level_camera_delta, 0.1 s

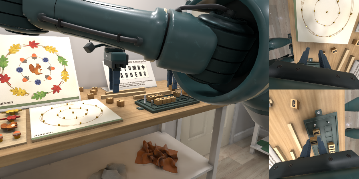R 169 170 754, 0 100 1, 51 1 -86, 23. L -68 142 583, -1 100 0, -37 -1 93, 32. Base. Camera 234, 0 25 97, 100 -2 0

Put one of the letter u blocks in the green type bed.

R502505486499498499477 L500500500 B500500500
